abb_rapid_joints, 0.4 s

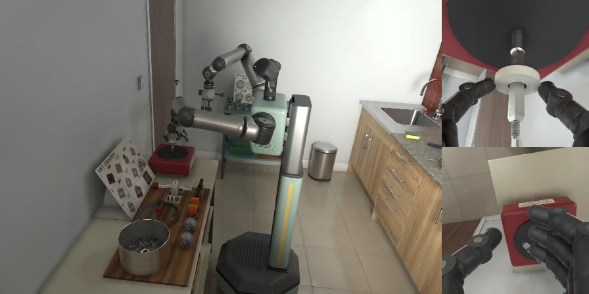R joints 149 34 -117 122 -73 45 84, 407 -157 364, 0 0 -100, 0 100 0, 27, tips 0 -23 145, 23 21 147, 0 21 147, -23 21 147. L joints 101 17 -100 91 -55 2 17, 603 -81 197, 25 -42 -87, 86 50 1, 43, tips 0 33 145, 23 -86 141, 0 -28 146, -23 -86 140. Torso joints 701. Base. Camera 54 1675 1016, 13 -90 -43, -99 -16 5
T_ROB_R: MoveAbsJ [149.4,34.0,-116.7,122.3,-72.7,45.2,83.5], vmax, fine, tool0;
T_ROB_R: g_MoveTo 27.1;
T_ROB_R: Set_thumb [0.0,-23.4,144.6];
T_ROB_R: Set_index [23.0,21.4,146.5];
T_ROB_R: Set_middle [0.0,21.4,146.5];
T_ROB_R: Set_ring [-23.0,21.4,146.5];
T_ROB_L: MoveAbsJ [101.2,16.8,-99.9,91.1,-55.0,1.9,17.0], vmax, fine, tool0;
T_ROB_L: g_MoveTo 43.3;
T_ROB_L: Set_thumb [0.0,33.0,144.9];
T_ROB_L: Set_index [23.0,-86.2,140.5];
T_ROB_L: Set_middle [0.0,-28.0,146.5];
T_ROB_L: Set_ring [-23.0,-85.9,140.4];
Set_torso [701.2];
Set_base [0.0,0.0,0.0];

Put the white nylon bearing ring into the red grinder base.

T_ROB_R: MoveAbsJ [149.5,34.0,-116.6,122.3,-72.8,45.3,83.5], vmax, fine, tool0;
T_ROB_R: g_MoveTo 27.5;
T_ROB_R: Set_thumb [0.0,-23.2,144.5];
T_ROB_R: Set_index [23.0,21.1,146.1];
T_ROB_R: Set_middle [0.0,21.1,146.1];
T_ROB_R: Set_ring [-23.0,21.1,146.1];
T_ROB_L: MoveAbsJ [99.2,16.5,-102.6,91.0,-51.6,0.1,16.4], vmax, fine, tool0;
T_ROB_L: g_MoveTo 28.0;
T_ROB_L: Set_thumb [0.0,28.0,143.9];
T_ROB_L: Set_index [23.0,-86.3,140.5];
T_ROB_L: Set_middle [0.0,-20.1,145.2];
T_ROB_L: Set_ring [-23.0,-86.0,140.4];
